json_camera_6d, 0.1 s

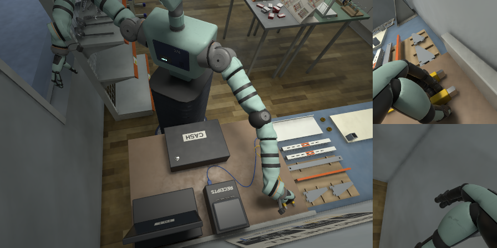R -559 -215 849, -2 49 87, -44 78 -45, 81, tips 13 -10 103, 18 89 104, 3 90 105. L 458 373 846, 7 74 67, -96 23 -15, 23, tips 13 -21 105, 17 -57 106, 4 -58 105. Base. Camera 926, 2 -49 -87
{"right": {"position": [-0.559, -0.215, 0.849], "rotation": [0.896, 0.395, -0.203, -0.444, 0.775, -0.450], "gripper": 0.081, "thumb": [0.013, -0.010, 0.103], "index": [0.018, 0.089, 0.104], "middle": [0.003, 0.090, 0.105]}, "left": {"position": [0.458, 0.373, 0.846], "rotation": [0.269, 0.628, -0.730, -0.960, 0.233, -0.153], "gripper": 0.023, "thumb": [0.013, -0.021, 0.105], "index": [0.017, -0.057, 0.106], "middle": [0.004, -0.058, 0.105]}, "base": [0.000, 0.000, 0.000]}

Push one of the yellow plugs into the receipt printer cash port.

{"right": {"position": [-0.559, -0.214, 0.848], "rotation": [0.896, 0.395, -0.203, -0.444, 0.775, -0.450], "gripper": 0.081, "thumb": [0.013, -0.010, 0.103], "index": [0.018, 0.089, 0.104], "middle": [0.003, 0.090, 0.105]}, "left": {"position": [0.458, 0.374, 0.846], "rotation": [0.269, 0.628, -0.730, -0.960, 0.233, -0.153], "gripper": 0.013, "thumb": [0.012, -0.026, 0.105], "index": [0.017, -0.050, 0.106], "middle": [0.004, -0.053, 0.105]}, "base": [0.000, 0.000, 0.000]}
